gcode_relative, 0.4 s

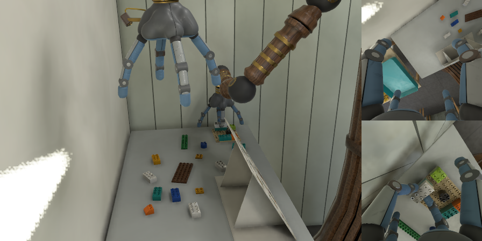R 285 -733 45, 0 -6 -100, 22 97 -6, 24, tips 0 -25 178, 116 0 177, 0 19 175, -115 0 177. L 773 155 550, 0 0 -100, 0 -100 0, 195, tips 0 110 179, 110 0 179, 0 -110 179, -110 0 179. Camera 964 912 769, -25 -90 -37, -96 28 -5

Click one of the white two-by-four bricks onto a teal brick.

T1 G91 G1 X0.5 Y-1.7 Z10.9 A0.0 B0.0 C0.0 S27.7
T1 M100 (thumb) 0.0 -22.3 10.9
T1 M100 (middle) 0.2 26.8 14.8
T2 G91 G1 X0.6 Y-3.0 Z0.0
